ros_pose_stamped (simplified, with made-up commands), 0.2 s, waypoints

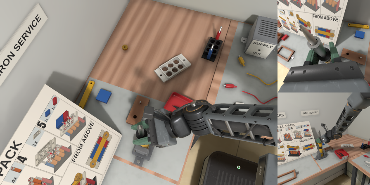R 584 7 174, 79 40 -47, 45 -89 0, 33. Camera 480 141 828, 21 -36 -91, -94 -34 -8
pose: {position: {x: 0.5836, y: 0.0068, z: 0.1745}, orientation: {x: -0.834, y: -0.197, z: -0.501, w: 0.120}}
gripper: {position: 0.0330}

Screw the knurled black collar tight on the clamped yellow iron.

pose: {position: {x: 0.5853, y: 0.0052, z: 0.1744}, orientation: {x: -0.850, y: -0.112, z: -0.511, w: 0.069}}
gripper: {position: 0.0274}
